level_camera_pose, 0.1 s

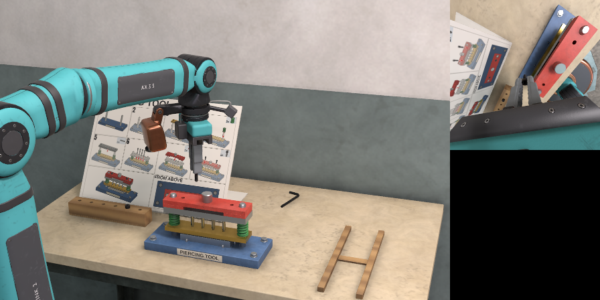R -77 599 1509, -1 100 1, 34 1 -94, 12. Camera 776, 0 35 94, 100 1 0
R481650627499600501534501406012

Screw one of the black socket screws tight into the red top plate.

R493646614500600500542500409000
